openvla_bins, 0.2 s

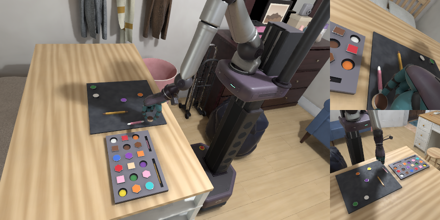R -69 33 940, -16 78 61, -99 -16 -5, 15, tips 16 25 125, 15 67 125, 7 44 65, -10 41 59, -21 40 53. Base. Camera 1591, 14 -75 -64

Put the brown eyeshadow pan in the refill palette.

112 143 101 120 134 136 1 128 128 128 128 128 128 128 129 128 128 129 127 128 129 127 128 128 128
